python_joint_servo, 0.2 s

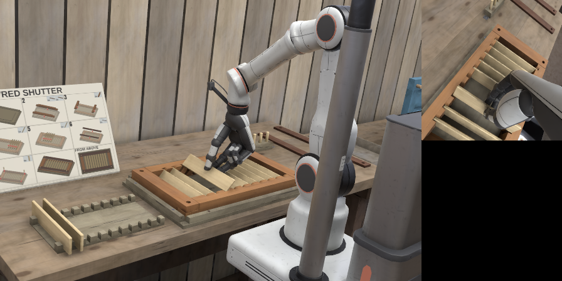R joints 8 -1 127 -17 58 69, 486 -12 87, 7 58 -81, 1 -81 -58, 3, tips 23 55 176, 33 80 178, 9 79 177, -14 60 80, -31 60 72. Torso joints 465. Base. Camera -680 1062 725, 70 -63 -33, -64 -76 11
arm.servo_j([0.136, -0.013, 2.222, -0.291, 1.009, 1.210])
arm.gripper.move(0.003)
arm.move_thumb(0.023, 0.055, 0.176)
arm.move_index(0.033, 0.080, 0.178)
arm.move_middle(0.009, 0.079, 0.177)
arm.move_ring(-0.014, 0.060, 0.080)
arm.move_little(-0.031, 0.060, 0.072)
torso.move(0.465)
base.move(0.000, 0.000, 0.000)

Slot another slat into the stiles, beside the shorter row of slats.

arm.servo_j([0.120, 0.005, 2.221, -0.294, 1.007, 1.225])
arm.gripper.move(0.000)
arm.move_thumb(0.023, 0.064, 0.173)
arm.move_index(0.033, 0.075, 0.177)
arm.move_middle(0.009, 0.075, 0.176)
arm.move_ring(-0.014, 0.061, 0.080)
